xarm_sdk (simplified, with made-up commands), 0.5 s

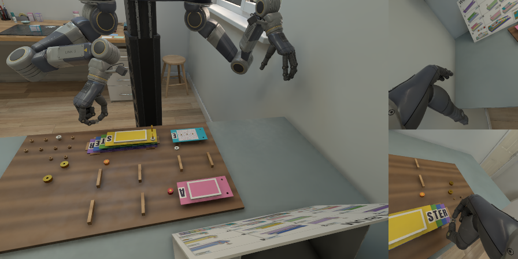R 373 -313 882, 12 6 -99, 46 -89 0, 3, tips 17 33 107, 18 59 108, 7 44 69, -10 41 61, -22 40 55. L 495 336 1032, 4 1 -100, -99 -10 -4, 96, tips 15 12 123, 21 -106 124, 4 -106 125, -13 -107 122, -28 -104 102. Base. Camera 1000 -305 1311, -67 41 -62, 47 88 8
right.set_servo_cartesian([372.9, -312.7, 881.6, -179.9, -7.9, 27.2])
right.set_gripper_position(29)
right.move_thumb(17.4, 33.0, 106.5)
right.move_index(18.2, 58.6, 107.9)
right.move_middle(6.7, 43.8, 68.8)
right.move_ring(-10.3, 40.8, 60.9)
right.move_little(-21.7, 40.2, 55.3)
left.set_servo_cartesian([495.2, 336.4, 1032.4, -177.8, 0.4, -84.0])
left.set_gripper_position(850)
left.move_thumb(15.1, 12.0, 123.1)
left.move_index(21.1, -105.7, 124.2)
left.move_middle(4.0, -106.2, 125.3)
left.move_ring(-12.5, -106.9, 121.6)
left.move_little(-28.1, -104.4, 102.2)
base.move(0.0, 0.0, 0.0)

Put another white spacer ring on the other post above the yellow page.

right.set_servo_cartesian([411.8, -206.7, 881.2, -179.9, -8.0, 43.1])
right.set_gripper_position(0)
right.move_thumb(17.4, 35.6, 105.2)
right.move_index(18.3, 55.6, 106.5)
right.move_middle(6.6, 43.8, 69.5)
right.move_ring(-10.5, 41.0, 60.8)
right.move_little(-21.4, 40.2, 55.3)
left.set_servo_cartesian([495.1, 336.4, 1032.5, -177.8, 0.3, -84.0])
left.move_thumb(15.0, 12.0, 123.1)
base.move(0.0, 0.2, 0.0)
